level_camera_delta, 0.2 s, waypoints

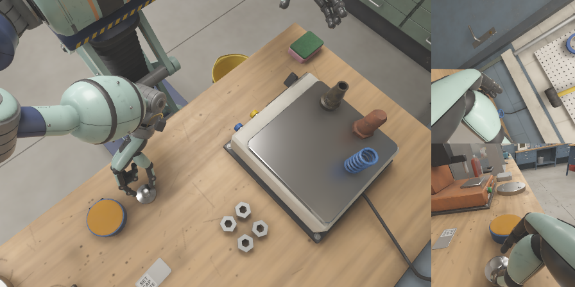R -162 689 143, 31 74 -59, -88 0 -47, 19, tips 15 23 124, 15 69 125, 6 44 74, -10 40 66. L 192 390 418, 2 7 -100, -97 -23 -4, 96, tips 15 12 123, 21 -106 124, 4 -106 125, -13 -107 122. Camera 1607, 3 93 35, 100 -3 0

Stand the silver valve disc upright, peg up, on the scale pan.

R503506495500500500502t500499500i499502500m501500500r500500500 L500499500500500500500
